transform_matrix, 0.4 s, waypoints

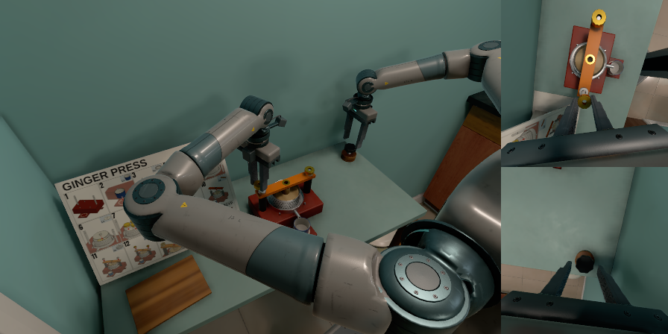R 614 -360 94, 0 0 -100, 99 -15 0, 63. L 568 143 190, -1 0 -100, -98 -18 1, 30. Base. Camera 52 491 841, 62 -39 -68, -56 -83 -4
right matrix: 0.146 0.989 0.000 0.614 0.989 -0.146 0.002 -0.360 0.002 -0.001 -1.000 0.094; gripper: 0.063
left matrix: 0.182 -0.983 -0.005 0.568 -0.983 -0.182 0.000 0.143 -0.001 0.005 -1.000 0.190; gripper: 0.030
base: 0.000 0.000 0.000

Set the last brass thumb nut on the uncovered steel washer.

right matrix: 0.146 0.989 0.000 0.613 0.989 -0.146 0.002 -0.360 0.002 -0.001 -1.000 0.094
left matrix: 0.182 -0.983 -0.005 0.572 -0.983 -0.182 0.000 0.131 -0.001 0.005 -1.000 0.178; gripper: 0.029
